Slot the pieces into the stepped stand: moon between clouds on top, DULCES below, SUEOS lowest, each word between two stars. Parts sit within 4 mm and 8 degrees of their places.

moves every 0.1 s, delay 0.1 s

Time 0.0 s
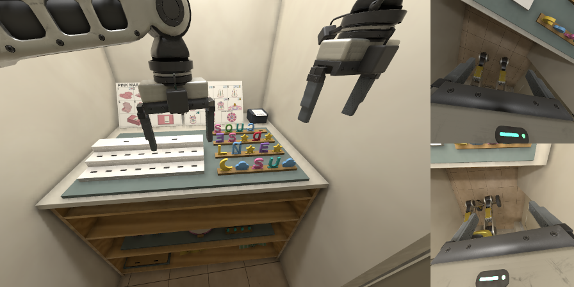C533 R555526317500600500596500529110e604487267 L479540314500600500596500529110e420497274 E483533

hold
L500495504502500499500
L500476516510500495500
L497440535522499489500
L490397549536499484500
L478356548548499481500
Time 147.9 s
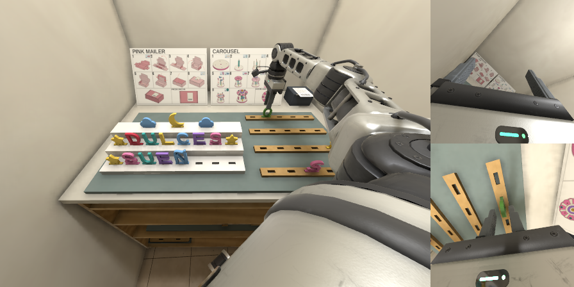C544 R559582402500600500500500600028e570531331 L416414300491514599581444515110e407469215 E462544

hold
R499514500
R500526500
R500525500
R500516500500500500472
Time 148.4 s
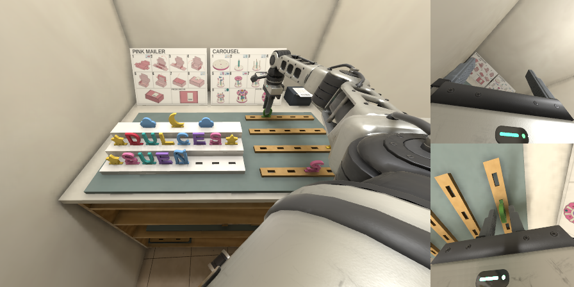C544 R559590402500600500500500600028e570533331 L416414300491514599581444515110e407469214 E462544

R499508500
hold
hold
R500499500
R500487500
R500471500e503487499
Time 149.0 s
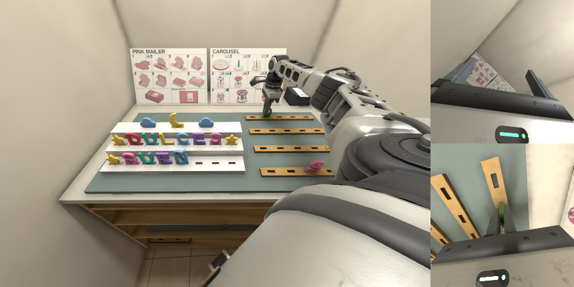C544 R559591402500600500500500600009e570534331 L416414300491514599581444515110e407469215 E462544

R499453500e501480501
R497444497
R487447487
R475456475
R465468465
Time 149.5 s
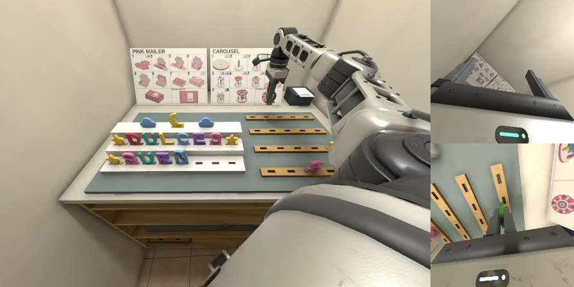C544 R555566399500600500500500600009e574525329 L416414300491514599581444515110e407469215 E462544

R458479460
R455487457
R455492456
R455495456
R454496456e495498501
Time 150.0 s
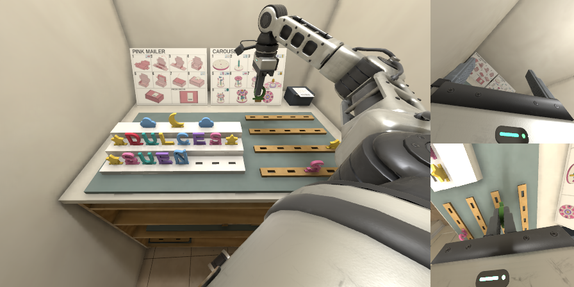C544 R533557377501600501500499600009e579526326 L416414300491514599581444515110e407469215 E462544

R453497455e491497505
R453498455e486498508
R453500456
R453501456
R454505456
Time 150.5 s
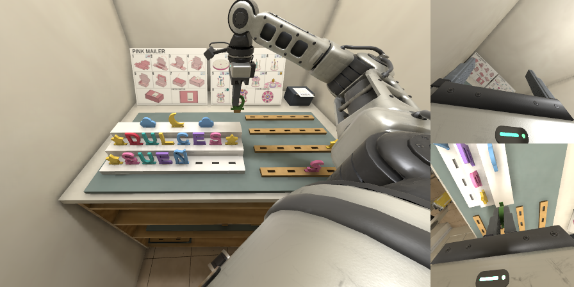C544 R509555354500600501500499600009e571525331 L416413300491514599581444515110e407469215 E462544

R455510456
R456518458
R459525461e467505510
R466536467e472511506
R475543475e478517503
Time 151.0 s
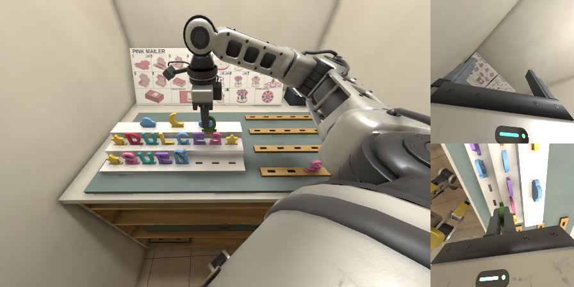C544 R486564332500600500500500600009e554528336 L416413300491514599581444515110e406469214 E462544

R485542485e489517501 Le501501500
R493533494
R498519498
R500509500
R500504500
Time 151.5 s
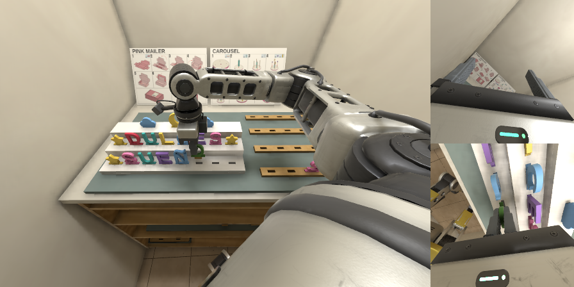C544 R480581327500600500500500600009e551534337 L416413300491514599581444515110e407469214 E462544

hold
R500501500
hold
hold
hold
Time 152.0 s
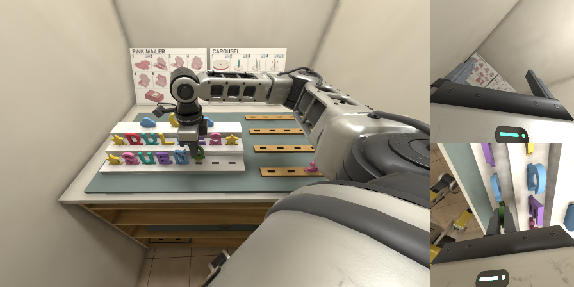C544 R480582327500600500500500600009e551535337 L416413300491514599581444515110e407469215 E462544

hold
R501509501
R501517501
R501518501
R500514500
R500509500
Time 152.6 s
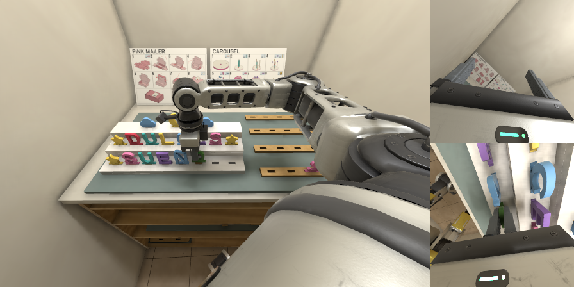C544 R480589327500600500500500600009e552537336 L416413300491514599581444515110e407469215 E462544

R500505500
hold
hold
R500501500500500500519
hold
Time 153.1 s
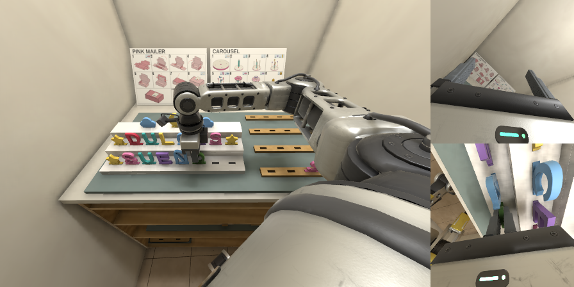C544 R480590327500600500500500600025e552538336 L416413300491514599581444515110e407469215 E462544

R500500500
hold
R501492500
R503478500
R516469500
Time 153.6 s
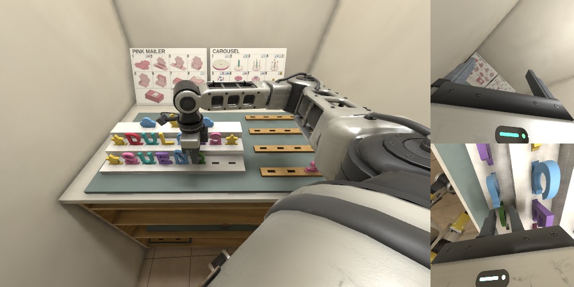C544 R481586327500600500500500600028e552536336 L416413300491514599581444515110e407469214 E462544

R537468499
R554476498
R562486498
R564496498
R565501497
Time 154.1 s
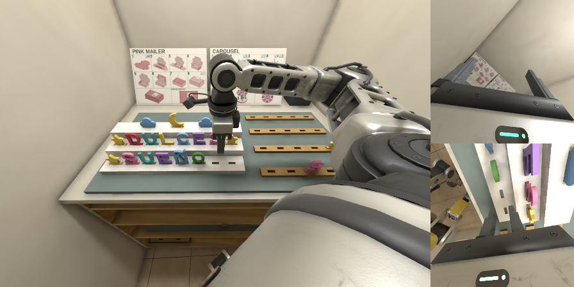C544 R508575326500600500500500600028e579530326 L416413300492514599581444515110e407469215 E462544

R565503496
R565504495
R564505495e548483433
R565505495e538484428
R565505495e529486426
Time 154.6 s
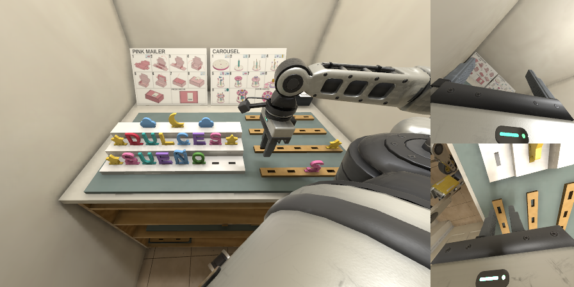C544 R542578324499600500500500600028e607521292 L416414300492514599581444515110e406469214 E462544

R565505494
R563505494
R560505494
R550506494
R534507496e499501475
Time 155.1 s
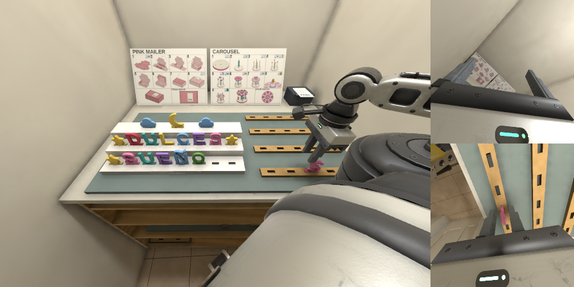C544 R574581320499600500501500600028e612515260 L416414300491514599581444515110e406469214 E462544

R518507498
hold
R501501500
hold
hold
R500513500
